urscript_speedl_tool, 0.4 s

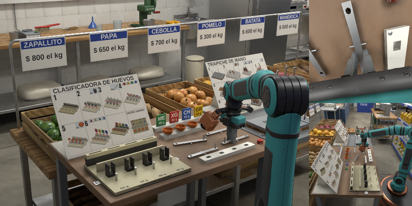R 339 754 1716, 0 100 0, 57 0 -82, 15. Camera 767, 0 32 95, 100 0 0

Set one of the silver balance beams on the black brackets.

speedl(in_tool([-0.071, -0.003, -0.146, 0.01, -0.02, 0.09]), a=5)
rq_move(255)
